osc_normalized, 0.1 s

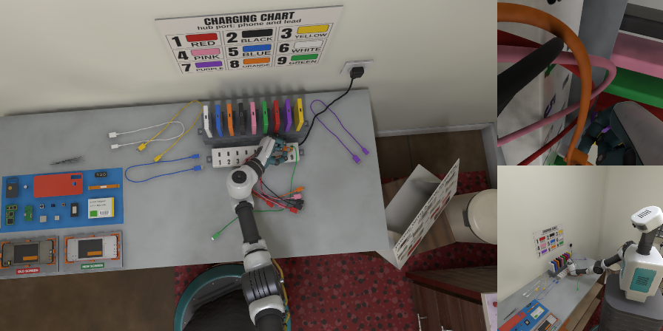R 561 -483 881, -25 -86 -45, 95 -30 4, 4, tips 17 33 107, 19 59 108, 7 45 62, -10 43 56, -22 41 51. Base. Camera 368 -270 2091, 16 -6 -99, -41 -91 -1

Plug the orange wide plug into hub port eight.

[0.000, 0.000, 0.000, 0.000, 0.000, 0.000, 1.00, 0.000, 0.000, 0.000, 0.000, 0.000, 0.000, 0.000, 0.000, 0.000, 0.000, 0.000, 0.000, 0.000, 0.000, 0.000, 0.000, 0.000, 0.000]
